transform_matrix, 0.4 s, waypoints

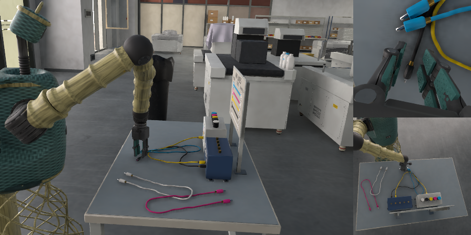R 568 23 32, 1 0 -100, 78 -63 1, 32. Base. Camera 265 -1497 726, 30 91 -30, 95 -30 3
matrix: 0.630 0.776 0.007 0.568 0.776 -0.630 -0.001 0.023 0.004 0.006 -1.000 0.032; gripper: 0.032
base: 0.000 0.000 0.000

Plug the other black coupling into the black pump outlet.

matrix: 0.628 0.778 0.003 0.561 0.778 -0.628 -0.001 0.010 0.002 0.003 -1.000 0.014; gripper: 0.023
